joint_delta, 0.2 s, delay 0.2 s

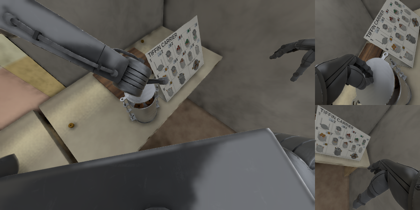R joints -65 63 93 127 90 -81 9, 322 -467 336, 0 0 -100, 100 0 0, 81, tips 13 -11 103, 18 89 104, 3 90 105, -11 90 102, -24 88 86. L joints 126 10 -122 132 69 -70 131, 393 8 238, 0 0 -100, -99 -10 0, 6, tips 12 -30 103, 20 -46 105, 5 -51 105, -8 -29 53, -18 -34 44. Torso joints 765. Base. Camera 115 -13 615, 45 -8 -89, -17 -98 0

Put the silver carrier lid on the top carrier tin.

L498498497503494501496494t502481492i498509497m500511495r500499499l500500500 B500500500
